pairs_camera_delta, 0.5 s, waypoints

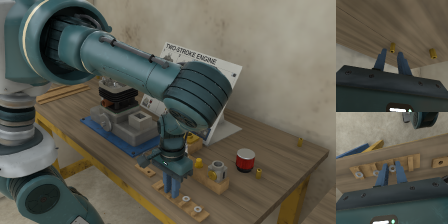R 10 219 864, 0 89 46, -70 -33 63, 19. L -262 -209 1610, 17 58 80, -94 -15 30, 29. Base. Camera 619, 0 -89 -46

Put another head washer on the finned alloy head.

R: position x=+0 y=-45 z=-1 grip=-19 | L: position x=+0 y=+0 z=+1 | base forward=+0 left=+0 turn_left=+0.0
